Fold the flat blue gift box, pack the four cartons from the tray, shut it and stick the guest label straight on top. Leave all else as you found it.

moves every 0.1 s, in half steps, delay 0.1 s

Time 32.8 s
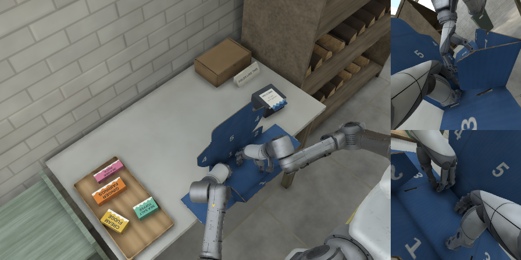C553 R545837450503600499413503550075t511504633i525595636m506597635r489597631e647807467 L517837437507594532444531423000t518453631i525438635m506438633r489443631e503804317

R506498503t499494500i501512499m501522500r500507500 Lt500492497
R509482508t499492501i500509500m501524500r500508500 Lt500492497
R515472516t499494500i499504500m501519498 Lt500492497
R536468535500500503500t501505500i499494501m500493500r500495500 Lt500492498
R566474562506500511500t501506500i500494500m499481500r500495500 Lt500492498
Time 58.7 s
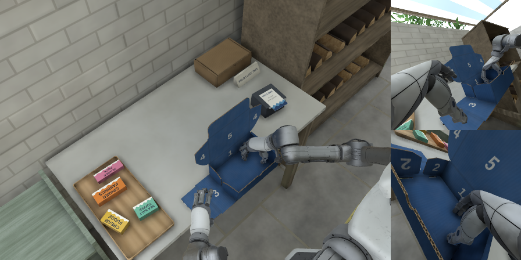C553 R550837459500600501407499538056t513514635i525586636m507587635r488587632e655820453 L502818391524565572525568431096t510505634i525393636m506393636r489393631e532805259

Rm500499500 L477594415514462464500
Ri500499500 L479598430511468470500
L486600453507478480500
Rt501506499i500499499 L493600478504488490500
L499590499
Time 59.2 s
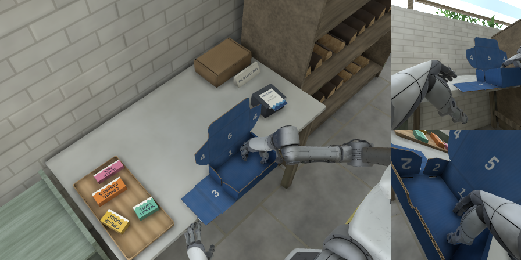C553 R551837459500600501407499538056t513515634i525587636m507587635r488587632e655821453 L497842376519552583555565447096t510505634i525393636m506393636r489393631e561820261

L502574507499500499500
Rt501507500i500498500 L512552516
Rm500501500 L527532527
L534510534
Rt501508501 L527490527e500496492
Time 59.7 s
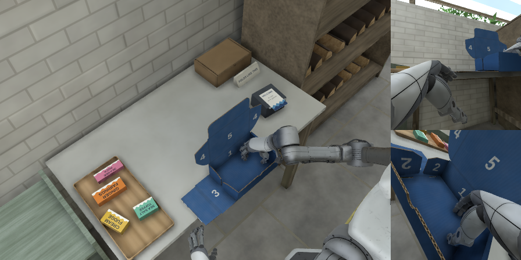C553 R550837459499600501407499538056t513514633i525587635m507586635r488587632e655821453 L501854380519552583555564447096t510505634i525393636m506393636r489393631e566826268

Rm500501501 L518468516e487484478
L512444511e477474466
L514430515t501497500i501502500m500503500r500504500e467468462
L514426520t501493500i501505500m500506500r500507500
L510428531502506507500t502491500i500508500m500509500r500510500
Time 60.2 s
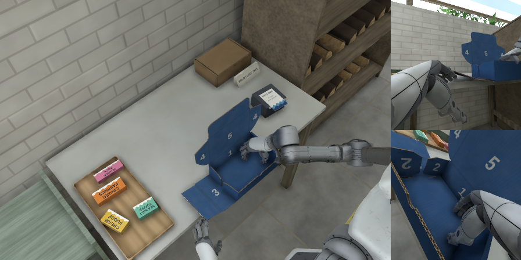C553 R551837459500600501407500538056t513515634i525587635m506587635r488587632e655820453 L505841384519553583555564446089t510501634i525397636m506396636r489396631e559819260

L500434545502518518500t502490500i500509499m500510500r500511500
L490442556506528529500t502490500i500509499m500511500r500511500
L485446562506538538500t502489500i501509500m500511500r500511500
Ri500499501 L485448565505542542500t502489500i501509500m500511500r500510500
L488448564505546545500t502490500i500505500m500505500r500505500
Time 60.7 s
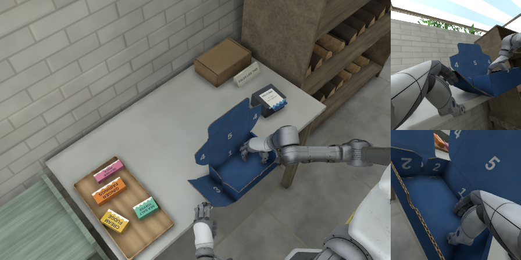C553 R550837459500600501407500538055t513515634i525586635m506587635r488587632e655820453 L503826397526556579522576439055t513485634i525413636m506413636r489414631e542820271

Rt501508500 L491452567502546545500t500497500i500505500m500505500r500505500
L494454570498548544500t500498500i500504500m500504500
L498456574492548544500t500498500i500502500m500502500
Ri499500500 L501458576490546544500t501483497i499508498m500505498
Ri499501500m500501500 L506462578485544543500t502471493i499514497m500509498
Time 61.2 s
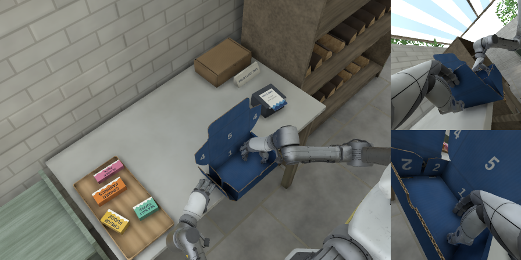C553 R550837459499600501407499538055t513514634i525585636m506587636r488587632e655821453 L503815414532569565465572441039t514476633i524422635m506420635r489419631e515812294

L510466576480542544500t499503501i500498501m500500501
R504528501500500503500 L514474569480534541500m501495502
Ri500501500 L519486560483524533500t497517503m501493501
L525498550487514529500m500495500
Rt501509499i500502499 L526508542489508525500m500497500
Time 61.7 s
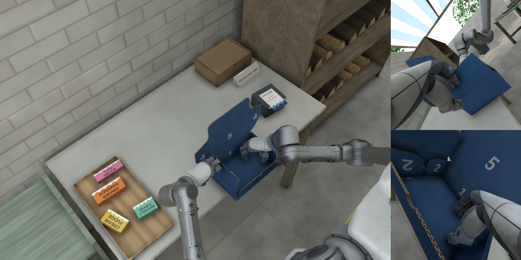C553 R550837459500600501407499537056t513515634i525586636m506587635r488587632e655820453 L506811430522586545429546446042t514478634i524420636m507419635r489419631e499799316

R503528500 L526514534490502523500
L521520527488498522500
Ri500501500m500499500 L520526520486496522500i501497500m500501500
L514528515486494522500m500502500
Ri500499500 L512530511486492522500
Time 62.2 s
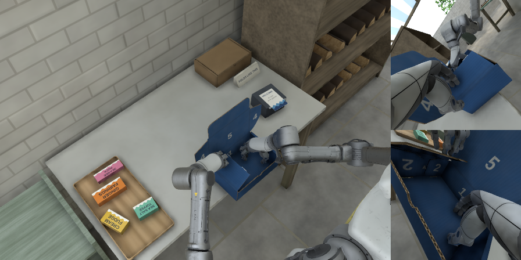C553 R551837459500600501407499537057t513515633i525587635m507588635r488587632e655820453 L510816436504594535423525442043t514479634i525420635m507418635r489419631e497796323

Ri500499501 L513532509484492521500i500498500
Rt501509501 L515534511484492521500i500499500
L513536512484494521500
L513542509484494521500t500497500i500503500m500504500r500503500
L509548505484494521500t501496500i500501500m500505500r500505500
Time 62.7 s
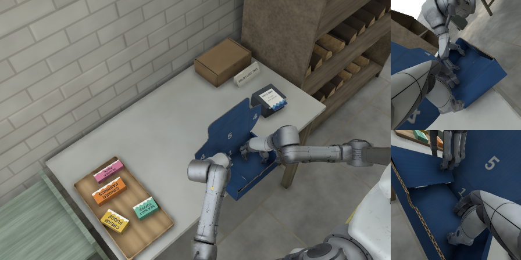C553 R551837459500600501407499538055t513515634i525587636m507587635r488587632e655820453 L512824437485596522424503435042t514478634i525418635m507420635r489419631e497796329

L504548498488494519500t501496500i500499500m500505500r500505500
Ri500499500 L498544490495494517500t501496500m500499500r500505500
L495534485501496514500m500499500r500505500
L495524485505498510500t500497500r500505500
L497516489505500507500t500497500r500499500
